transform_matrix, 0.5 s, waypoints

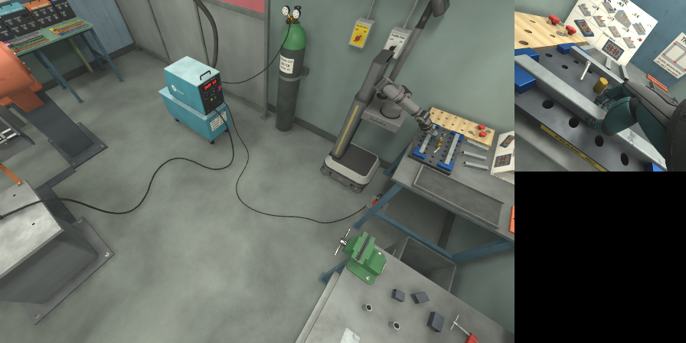R 353 -141 221, 5 26 -96, 100 2 6, 19, tips 11 24 104, 22 55 106, 4 55 105. Base. Camera 90 -1647 1325, -36 43 -83, 78 62 -2
matrix: -0.034 0.998 0.053 0.353 0.965 0.019 0.261 -0.141 0.259 0.060 -0.964 0.221; gripper: 0.019; thumb: 0.011 0.024 0.104; index: 0.022 0.055 0.106; middle: 0.004 0.055 0.105
base: 0.000 0.000 0.000

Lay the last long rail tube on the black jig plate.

matrix: -0.043 0.998 0.048 0.351 0.965 0.029 0.261 -0.143 0.259 0.057 -0.964 0.223; gripper: 0.025; thumb: 0.012 0.019 0.104; index: 0.024 0.059 0.106; middle: 0.004 0.058 0.104
